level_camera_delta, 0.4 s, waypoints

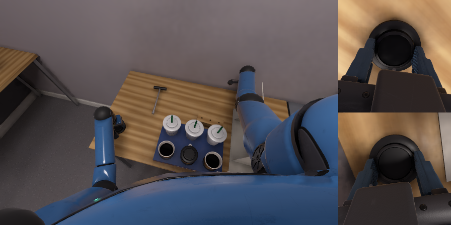R 487 789 554, 30 95 -11, -35 0 -94, 58. L -303 790 360, -5 98 19, 97 0 25, 58. Base. Head -14 60. Camera 814, 0 87 50, 100 0 0

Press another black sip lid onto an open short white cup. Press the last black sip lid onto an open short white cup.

R387394527503465513494 L554462381502549500493 B500500500
